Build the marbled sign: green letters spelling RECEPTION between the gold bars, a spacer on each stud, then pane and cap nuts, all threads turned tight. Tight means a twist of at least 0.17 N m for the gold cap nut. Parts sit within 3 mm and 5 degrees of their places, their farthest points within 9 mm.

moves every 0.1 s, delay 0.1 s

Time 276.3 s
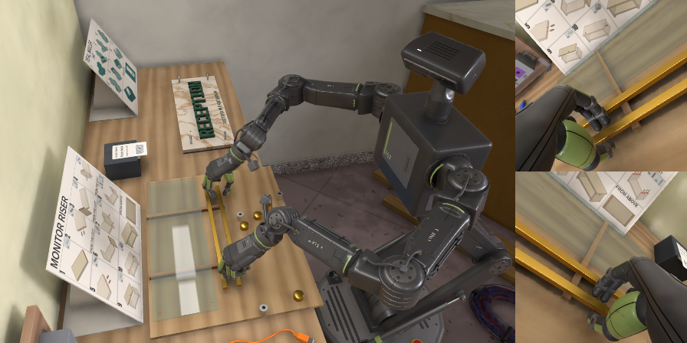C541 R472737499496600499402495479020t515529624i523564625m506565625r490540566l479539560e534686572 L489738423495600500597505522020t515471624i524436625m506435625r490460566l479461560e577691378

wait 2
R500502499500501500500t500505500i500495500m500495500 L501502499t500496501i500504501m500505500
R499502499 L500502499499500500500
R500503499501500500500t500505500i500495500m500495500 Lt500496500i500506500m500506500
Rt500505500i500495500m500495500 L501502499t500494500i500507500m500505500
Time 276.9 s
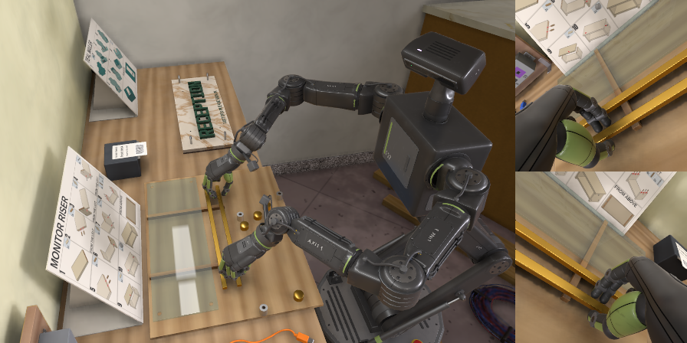C541 R472737499495600499402495480012t515533624i523560625m506560625r490540566l479539560e533686571 L488739423495600499597505522013t515468625i524439626m506440625r490460566l479461560e577691378

Rt499500500i500495500m500498500 Lt500494500i500507500m500505500
R501502499500500500500t500504498i500498499 Lt500498499i500502499m500501499
Rt501512496i499496498m499496498r500501498l500500498 Lt501491496i499505497m500504497r500500499l500500499
Rt502520493i498493497m499493496r500500497 Lt501483494i498508496m499507496r500500497l500500497
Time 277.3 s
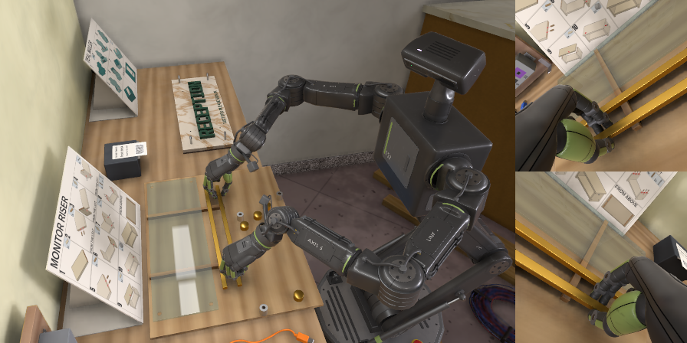C541 R472738499495600499402495480009t515534624i524558626m506558625r490540566l479539560e533687571 L488739423495600499597505522009t515467625i524443626m506442626r490460566l479461560e577691378

R502501499t502521493i498491497m499492496r500500497l500500497 Lt502479492i498511496m499509496l501500497
Rm500491496r500500497 Li498510496m499509496r500500497
Rt502519493i499490496r500500497l501501498 Lr500500497l501499497
Rr500500497l501501498
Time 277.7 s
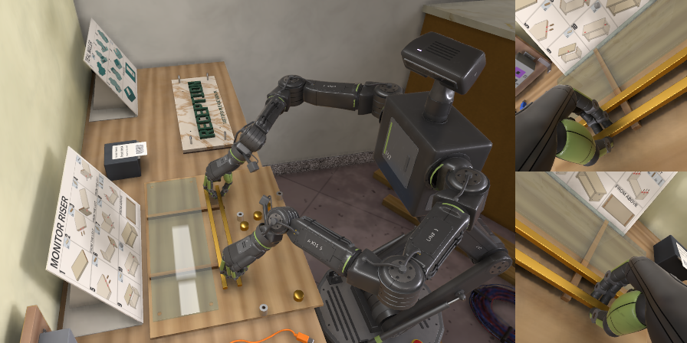C541 R472738499495600499402495480007t515536624i523558625m506558625r490540562l479540556e533687571 L488739423495600499597505522007t515465624i524443625m506443625r490460562l479461557e577691378

Rr500500497l500501498 Lr500500497l500500498
L501500499r500499497l500500498
Rr500501497l500500498
Li497511496r500499498l500499498
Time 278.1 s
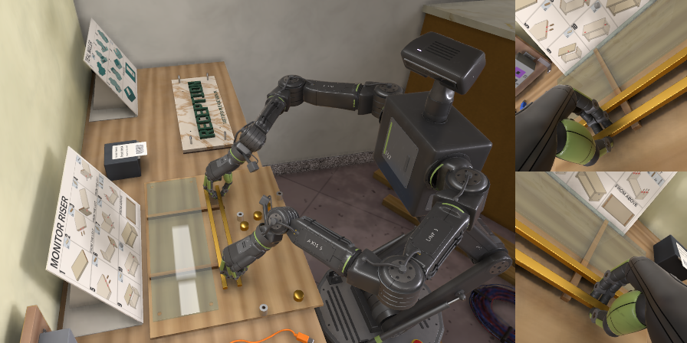C541 R472738499495600499402495480007t515536624i524558625m507558625r490540559l479541554e533687571 L488739423495600499597505522007t515465624i524443625m506443625r490459559l479460553e577691378

Rl500501498
L501500499r500499498
Rr499501499l500501499
Lr499499499l500499499
hold
Rt502519493r500502499
R501500499 L501500499
